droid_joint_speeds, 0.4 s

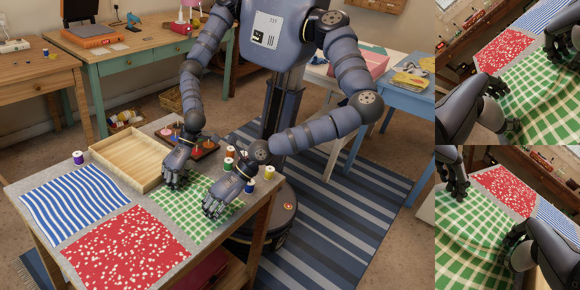R joints 44 -1 -64 61 11 -56 57, 606 90 795, 2 12 -99, 99 13 3, 20, tips 15 30 124, 21 64 125, 4 66 125, -12 60 122, -28 62 109. L joints 60 50 -92 86 41 -30 55, 597 245 811, 2 -12 -99, -99 15 -4, 54, tips 15 -12 124, 21 -81 126, 4 -82 125, -12 -82 121, -28 -84 110. Torso joints 744. Base. Camera 1101 669 1525, -61 -53 -59, -69 72 7

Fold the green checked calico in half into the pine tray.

[0.00, 0.00, 0.00, 0.00, 0.00, 0.00, 0.00, 0.80, 0.000, 0.000, 0.000, 0.000, 0.000, 0.000, 0.000, 0.000, 0.000, 0.000, 0.000, 0.000, 0.000, 0.000, 0.000, -0.04, -0.03, 0.01, -0.06, -0.03, 0.04, 0.01, 0.44, 0.000, 0.000, 0.000, 0.000, 0.000, 0.000, 0.000, 0.000, 0.000, 0.000, 0.000, 0.000, 0.000, 0.000, 0.000, 0.000, 0.000, 0.000, 0.000]
